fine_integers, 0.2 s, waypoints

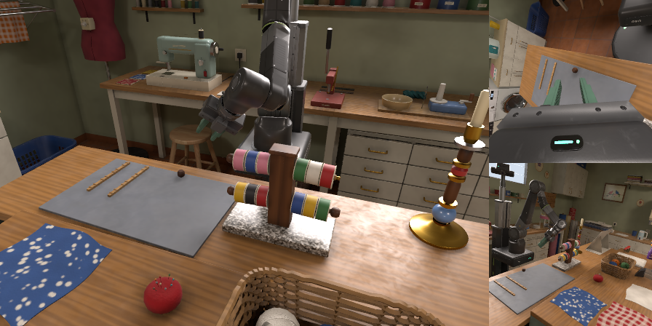R 413 -112 191, -30 -63 -71, -32 77 -55, 36. Base. Camera 1212 255 570, -84 -27 -48, -31 95 0
41294,-11233,19098,2979,-25717,8968,3568,0,0,0

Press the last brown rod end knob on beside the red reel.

40855,-16049,16967,5323,-24880,7663,3568,0,-11,-1
